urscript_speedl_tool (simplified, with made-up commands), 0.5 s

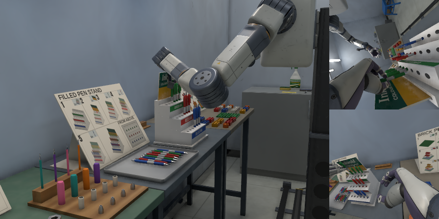R 266 149 1664, -39 57 -73, -85 8 51, 30, tips 15 24 124, 24 69 126, 7 69 125, -10 40 66, -22 39 60. L 34 127 1457, -32 46 83, -93 0 -36, 1, tips 15 -36 124, 16 -59 126, 6 -43 72, -10 -41 63, -22 -40 57. Base. Camera 1221, 0 17 99, 100 1 0

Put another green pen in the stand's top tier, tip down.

right: speedl(in_tool([0.000, 0.000, 0.000, 0.00, 0.00, 0.00]), a=5)
right: rq_move(173)
right: set_thumb([0.000, 0.000, 0.000])
right: set_index([0.000, 0.000, 0.000])
right: set_middle([0.000, 0.000, 0.000])
right: set_ring([0.000, 0.000, 0.000])
right: set_little([0.000, 0.000, 0.000])
left: speedl(in_tool([0.031, 0.003, 0.013, 0.00, 0.00, -0.04]), a=5)
left: rq_move(255)
left: set_thumb([0.000, 0.000, 0.000])
left: set_index([0.000, 0.000, 0.000])
left: set_middle([0.000, 0.000, 0.000])
left: set_ring([0.000, 0.000, 0.000])
left: set_little([0.000, 0.000, 0.000])
set_base([0.000, 0.000, 0.000])
